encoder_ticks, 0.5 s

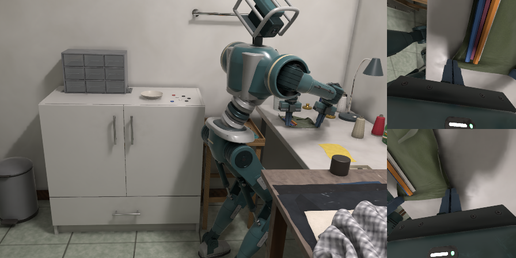R joints 71 -7 -81 43 83 -89 -24, 497 55 779, -24 7 -97, 92 -29 -25, 2. L joints 73 37 -98 122 -111 82 -20, 329 101 788, 0 -1 -100, 95 -30 0, 1. Torso joints 348. Base. Camera -842 -1400 1416, 36 87 -35, 93 -37 4
2852,1970,1121,2532,2987,1034,1774,2,2881,2464,930,3435,781,2977,1821,1,348,0,0,2048

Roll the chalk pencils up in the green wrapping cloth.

2846,2034,1114,2641,2967,1039,1821,0,2876,2424,933,3423,778,2987,1849,0,348,0,0,2048
